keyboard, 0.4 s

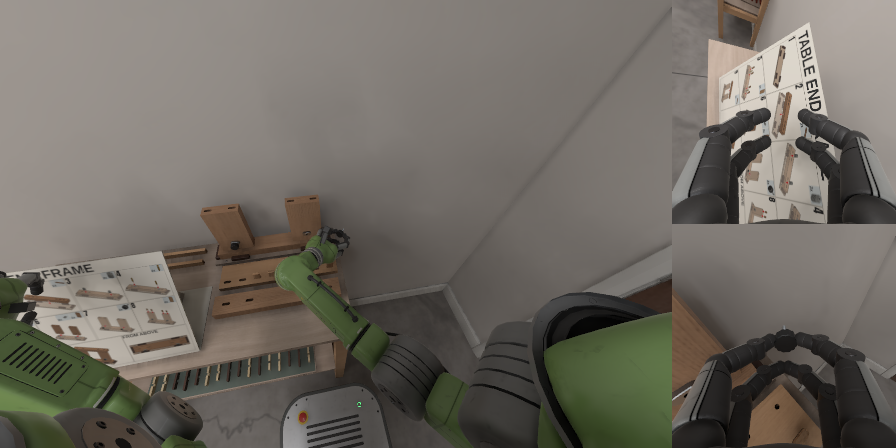R 6 599 462, 43 45 78, 86 7 -51, 18, tips 18 -15 145, 18 19 146, -18 5 145, -18 -5 145. L -601 418 165, -61 71 35, -3 -46 89, 29, tips 18 23 147, 18 -23 147, -18 -23 147, -18 22 146. Base. Camera 1549, 0 75 66, 100 0 0

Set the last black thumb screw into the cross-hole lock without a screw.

R> a23 r10 s13 q18 l34 x14
